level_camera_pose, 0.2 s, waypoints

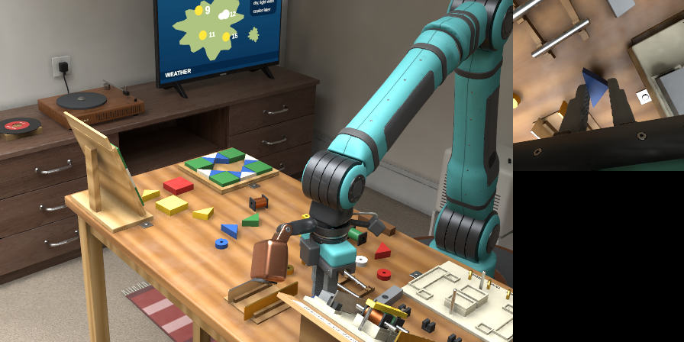R 138 666 931, 0 100 0, 42 0 -91, 25. Base. Camera 702, 1 42 91, 100 -3 0
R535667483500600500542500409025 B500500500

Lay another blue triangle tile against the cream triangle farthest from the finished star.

R533657489500600500543500410016
